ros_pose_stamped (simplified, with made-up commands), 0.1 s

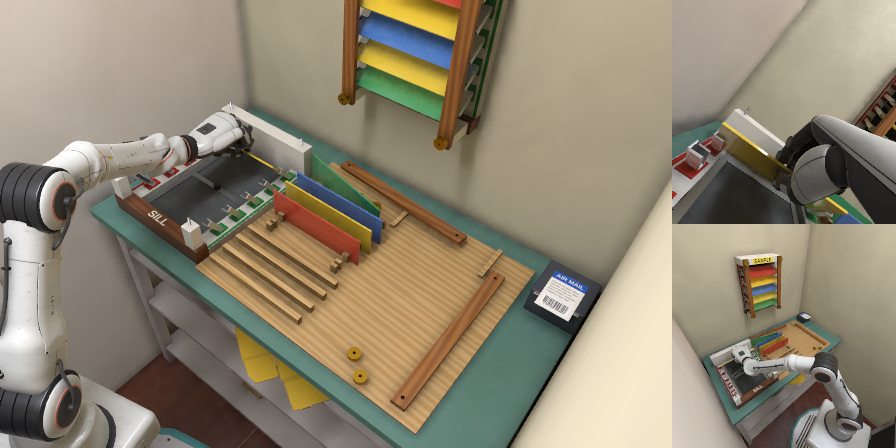R 850 89 91, 53 -18 -83, 80 -21 56, 0, tips 21 57 176, 35 77 178, 7 77 178, -14 60 80, -31 60 72. Base. Camera -129 -638 1034, 64 28 -72, 42 -91 2
pose: {position: {x: 0.8502, y: 0.0890, z: 0.0909}, orientation: {x: 0.759, y: 0.581, z: 0.164, w: 0.244}}
gripper: {position: 0.0000}
thumb: {thumb_x: 0.0213, thumb_y: 0.0566, thumb_z: 0.1759}
index: {index_x: 0.0348, index_y: 0.0767, index_z: 0.1777}
middle: {middle_x: 0.0072, middle_y: 0.0774, middle_z: 0.1778}
ring: {ring_x: -0.0141, ring_y: 0.0602, ring_z: 0.0798}
little: {little_x: -0.0313, little_y: 0.0597, little_z: 0.0725}
base: {forward: 0.0000, left: 0.0000, turn_left: 0.000}

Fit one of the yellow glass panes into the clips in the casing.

pose: {position: {x: 0.8462, y: 0.0908, z: 0.0947}, orientation: {x: 0.759, y: 0.582, z: 0.161, w: 0.244}}
thumb: {thumb_x: 0.0257, thumb_y: 0.0912, thumb_z: 0.1604}
index: {index_x: 0.0300, index_y: 0.0594, index_z: 0.1705}
middle: {middle_x: 0.0071, middle_y: 0.0608, middle_z: 0.1690}
ring: {ring_x: -0.0142, ring_y: 0.0605, ring_z: 0.0797}
little: {little_x: -0.0308, little_y: 0.0597, little_z: 0.0724}
